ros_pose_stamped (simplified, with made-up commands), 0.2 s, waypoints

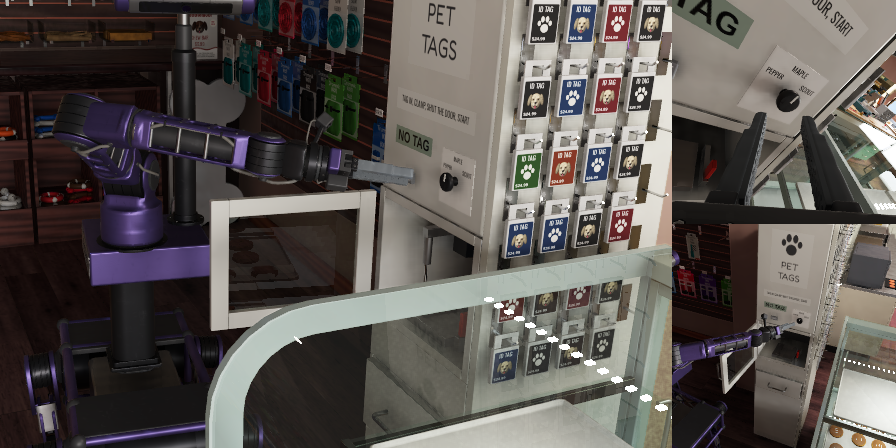R 578 409 1226, 28 95 -13, 84 -18 51, 34. Camera 1954 -213 1634, -89 32 -32, 33 94 4
pose: {position: {x: 0.5784, y: 0.4086, z: 1.2263}, orientation: {x: -0.460, y: -0.594, z: -0.616, w: 0.237}}
gripper: {position: 0.0342}

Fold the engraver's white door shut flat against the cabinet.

pose: {position: {x: 0.5388, y: 0.3778, z: 1.2223}, orientation: {x: -0.462, y: -0.596, z: -0.611, w: 0.239}}
gripper: {position: 0.0002}
